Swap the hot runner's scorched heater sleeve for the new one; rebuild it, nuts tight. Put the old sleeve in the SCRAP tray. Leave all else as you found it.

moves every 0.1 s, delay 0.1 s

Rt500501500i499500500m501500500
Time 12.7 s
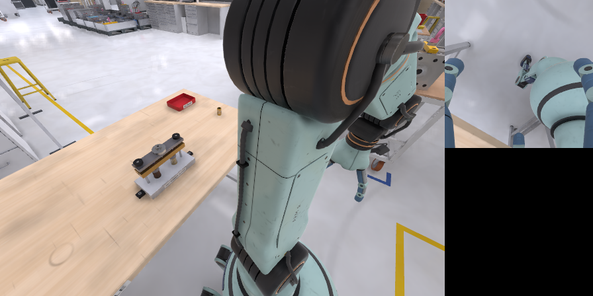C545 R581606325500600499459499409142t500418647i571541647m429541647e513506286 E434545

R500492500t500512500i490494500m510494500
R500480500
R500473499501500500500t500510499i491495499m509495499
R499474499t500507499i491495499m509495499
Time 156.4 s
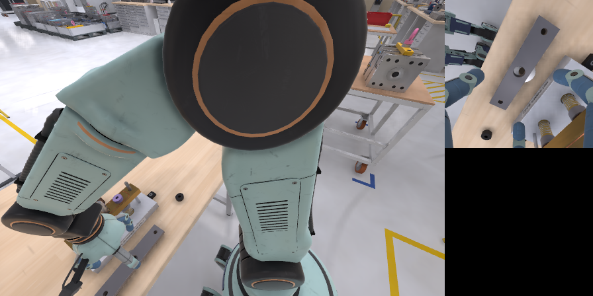C545 R432626279501600500414501551097t500444647i548528647m451529646e498507281 E434545

R501528500500500501500
R500514500
hold
hold
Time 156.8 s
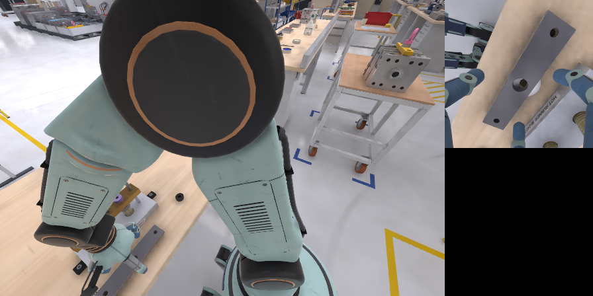C545 R432634279500600500414500551097t500444647i548528647m451529646e493509281 E434545

hold
hold
hold
R499500501
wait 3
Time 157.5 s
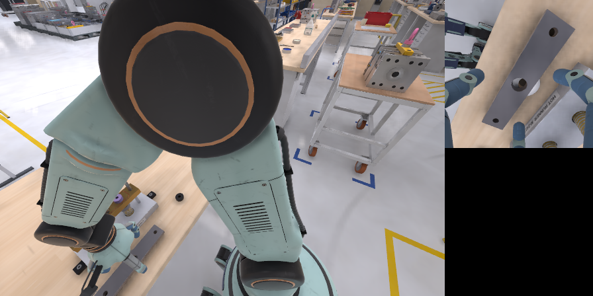C545 R432634279500600500414500551097t500444647i548528647m451529646e493509281 E434545

R497510502
R495520503
R497522501
R501517499500499500500
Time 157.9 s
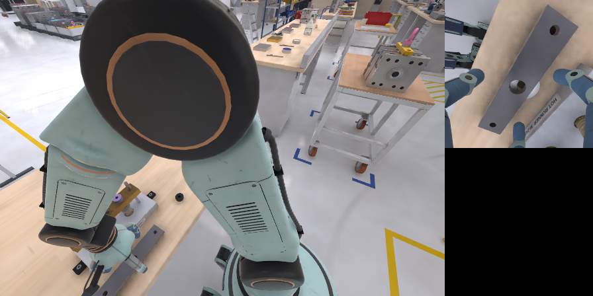C545 R431638280500600500414500551097t500444647i548528647m451529646e489510281 E434545

R502509499
hold
hold
hold
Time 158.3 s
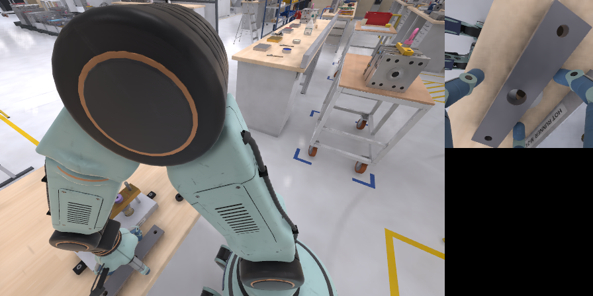C545 R431643280500600500413500550097t500444647i548528647m451529646e485512282 E434545

Rt500522500i494496500m507496500
Rt500523503
Rt500529499
Rt500535488i499499500
Rt500536483i496497499m504497500
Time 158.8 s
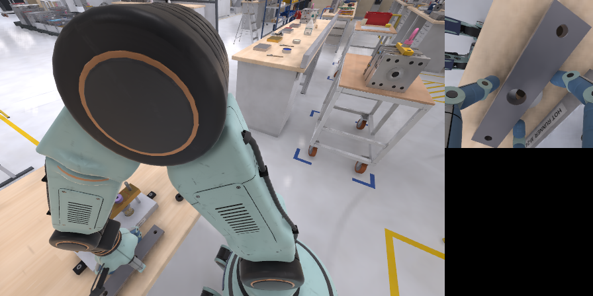C545 R431643280500600500413500550072t500470648i544526647m457526646e485512282 E434545

Rt500537478i494494499m504493501
R500499500t500535476i493485499m505485501
Rt500534474i492475498m506474500
Rt500533474i487470497m511471498
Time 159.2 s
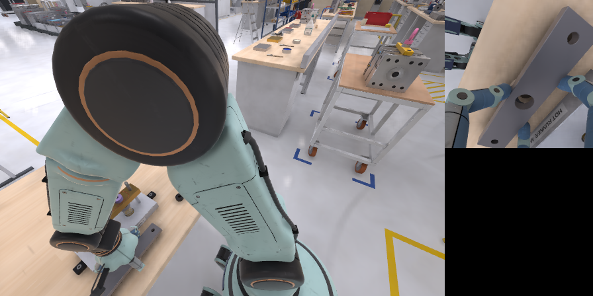C545 R432643280500600500413500550070t500482643i543536646m456535647e485512282 E434545

Ri486469497m514469497
hold
hold
R500495500
R500489500
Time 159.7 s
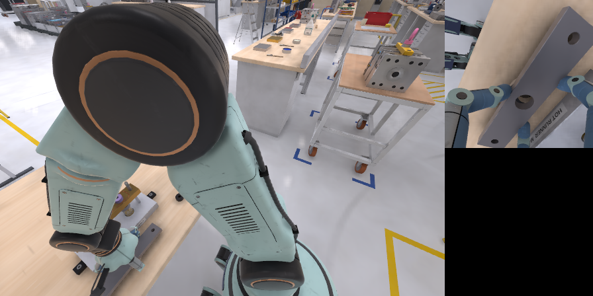C545 R432643280500600500413500550069t500482643i543535646m457534647e485512281 E434545

R500479500
R500470500
R500455500501500502500
R499445502503500505500
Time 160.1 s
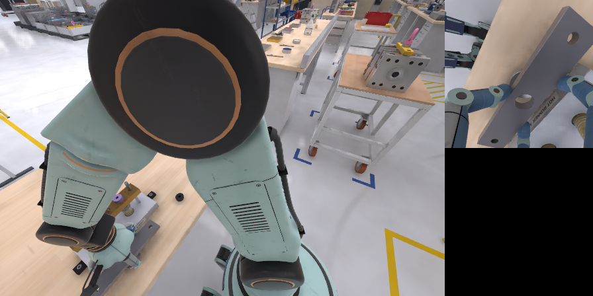C545 R432630280499600500413499550069t500481643i543535646m457534647e496508281 E434545

R497443506504500506500
R494445509504501505500
R489447514504501505500
R485452519504500505500
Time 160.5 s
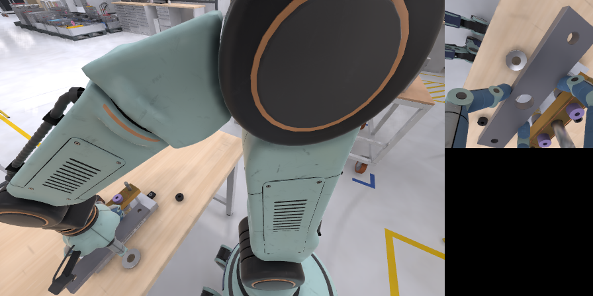C545 R428607284491599506414489550069t500481643i543534646m457534647e512505281 E434545

R478464528
R472477535501500501500
R470493537
R474505533
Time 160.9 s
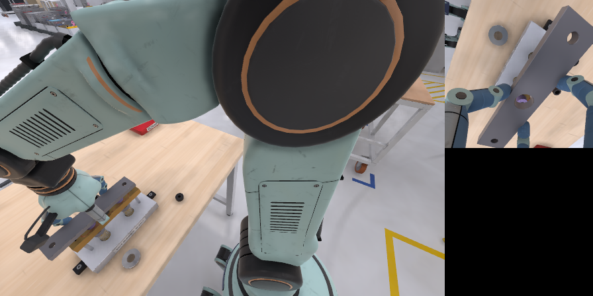C545 R419597296488599508414486550069t500481643i543534646m457534647e509505280 E434545

R485512521
R494514509
R499509501
hold
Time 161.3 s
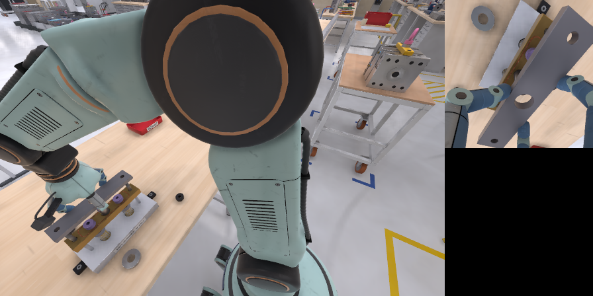C545 R413603303488599508414486550069t500481643i543534646m457534647e499507282 E434545

hold
R501498500
hold
hold
R500499500
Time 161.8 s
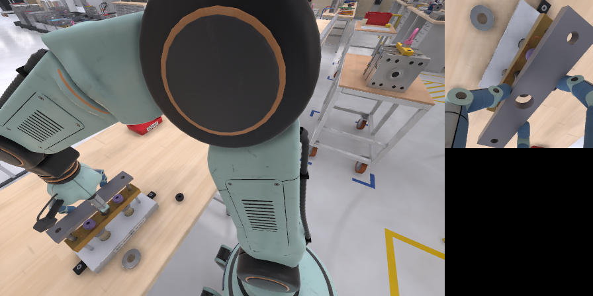C545 R413603303488599508414486550069t500481643i543534646m457534647e499507282 E434545

R498500501499500499500
R497501502499500498500
R498503501
R500503500
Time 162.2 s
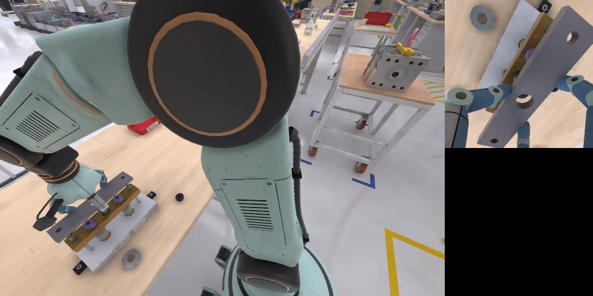C545 R412605304490599507414488550069t500481643i543534646m457534647e497508283 E434545

R501501499
R501500500
R500501500
R500501500
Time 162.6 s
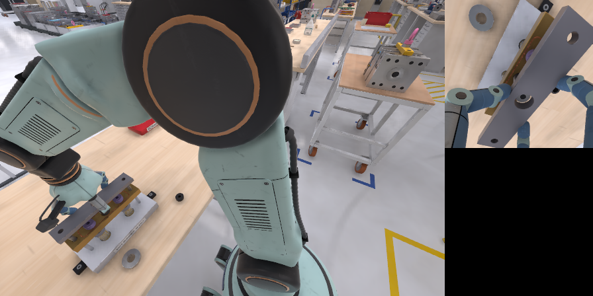C545 R412606304490599507414488550069t500481643i543534646m457534647e496508283 E434545

R501501500
R501501500
R501501500
R500501500
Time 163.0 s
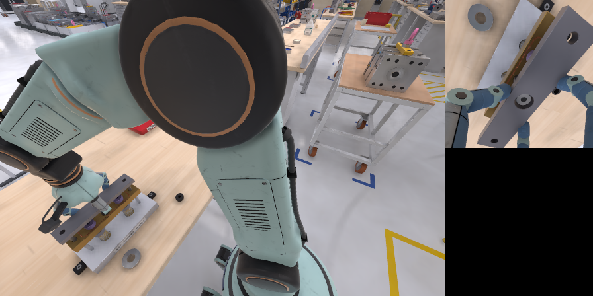C545 R412608304490599507414488550069t500481643i543534646m457534647e496508283 E434545

R500500500
R501501500
R501502500
R500503500
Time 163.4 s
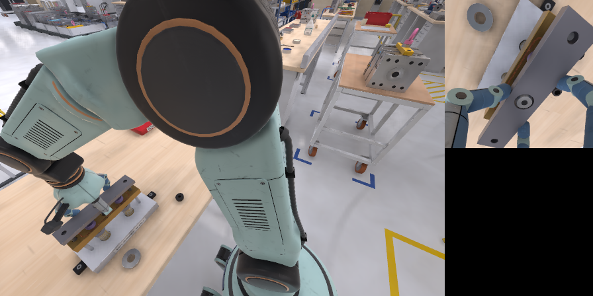C545 R412609304490599507414488550069t500481643i543534646m457534647e495509283 E434545

R500503500
R500502500
hold
hold
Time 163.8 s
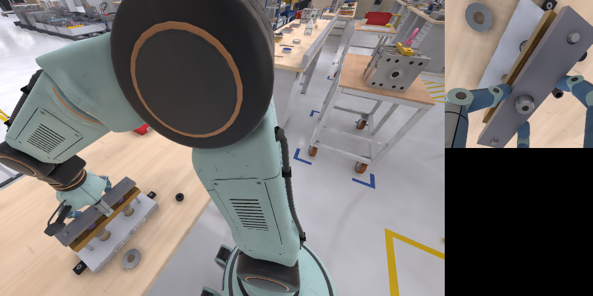C545 R412611304490599507414488550069t500481643i543534646m457533647e494509283 E434545

hold
R501497499501500502500
R503498498503500504500
R503499497503500505500
R502501498
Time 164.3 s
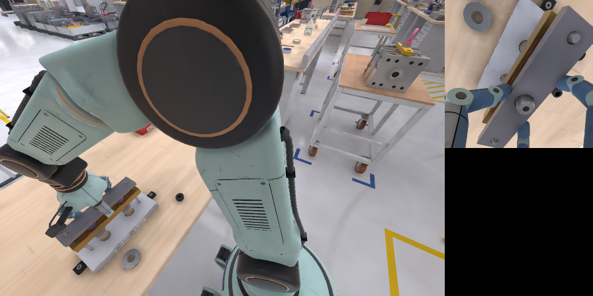C545 R413611304487599509415485550069t500481643i543534646m457534647e496508283 E434545

R502501499
hold
R503499500
R503499500
